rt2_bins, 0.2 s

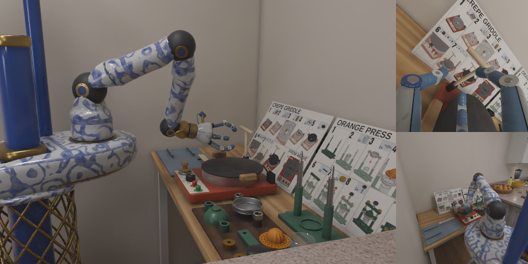R 552 -168 146, 90 -36 -23, -31 -92 25, 58, tips 0 -37 146, 32 18 147, -32 18 147. Base. Camera -349 -1110 462, 60 77 -22, 79 -62 0

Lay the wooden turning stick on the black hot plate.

0 128 144 122 115 165 141 151 128 128 128 128 128 128 128 128 128 128 128 128
